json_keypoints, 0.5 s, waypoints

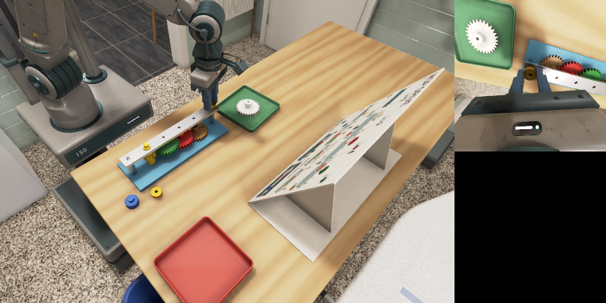R 456 235 92, 0 0 -100, 29 -96 0, 25. Base. Camera 885 -177 617, -41 47 -78, 74 68 1
{"arm": {"points": [456.4, 235.1, 211.9, 449.5, 256.9, 91.9, 462.7, 213.8, 91.8]}, "base": [0.0, 0.0, 0.000]}

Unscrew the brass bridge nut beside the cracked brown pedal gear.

{"arm": {"points": [455.4, 234.5, 213.5, 456.5, 265.3, 93.7, 455.5, 205.2, 93.3]}}
